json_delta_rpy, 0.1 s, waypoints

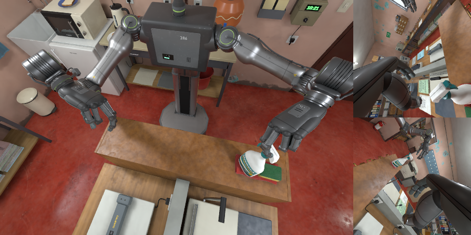R 699 -130 350, 51 19 -84, -9 98 17, 60, tips 18 17 148, 29 94 150, 7 95 149, -12 48 78, -26 47 70. L 644 467 344, 48 18 -86, -53 84 -12, 60, tips 18 -16 148, 29 -94 149, 8 -94 149, -11 -48 78, -25 -46 71. Camera 870 215 860, -45 -16 -88, -24 97 -5

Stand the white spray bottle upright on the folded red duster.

{"right": {"position": {"x": -1.0, "y": -0.2, "z": 0.4}, "rotation": {"roll": 0.1, "pitch": 0.0, "yaw": 0.0}, "thumb": {"thumb_x": 0.1, "thumb_y": -0.7, "thumb_z": 0.0}, "index": {"index_x": 0.0, "index_y": 0.2, "index_z": 0.0}, "middle": {"middle_x": 0.0, "middle_y": 0.1, "middle_z": 0.0}, "ring": {"ring_x": -0.1, "ring_y": -0.1, "ring_z": 0.0}, "little": {"little_x": 0.2, "little_y": 0.0, "little_z": 0.1}}, "left": {"position": {"x": 0.7, "y": -2.1, "z": 0.0}, "rotation": {"roll": -0.1, "pitch": -0.3, "yaw": -0.4}, "grip": 0.53, "thumb": {"thumb_x": -0.1, "thumb_y": -0.4, "thumb_z": 0.0}, "index": {"index_x": 0.0, "index_y": 0.7, "index_z": 0.0}, "middle": {"middle_x": 0.0, "middle_y": -0.1, "middle_z": 0.0}, "ring": {"ring_x": -0.1, "ring_y": 0.0, "ring_z": 0.0}, "little": {"little_x": 0.3, "little_y": 0.1, "little_z": 0.0}}}
